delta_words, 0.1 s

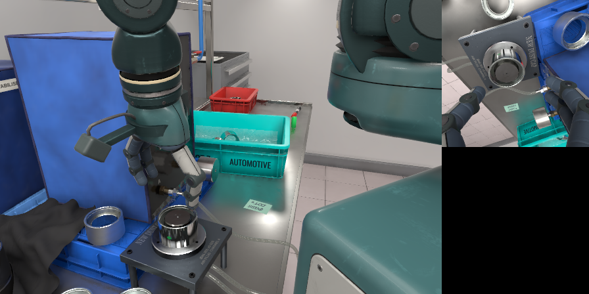R -68 195 331, 1 98 21, -80 -12 59, 65, tips 0 -40 122, 10 39 123, -10 39 123. Camera 1187, 0 39 92, 100 0 0

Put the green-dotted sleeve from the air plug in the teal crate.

R right 6 down 2 away 2 cw 1 open 1t500499500i500501500m500500500
